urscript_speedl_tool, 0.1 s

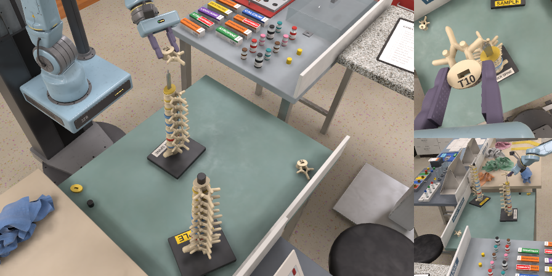R -103 583 739, 40 66 -63, -84 0 -54, 35. Base. Camera 967, 2 78 62, 100 -2 0

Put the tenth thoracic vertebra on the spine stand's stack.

speedl(in_tool([0.021, 0.043, 0.014, 0.20, 0.06, -0.16]), a=5)
rq_move(255)
set_base([0.000, 0.000, 0.00])
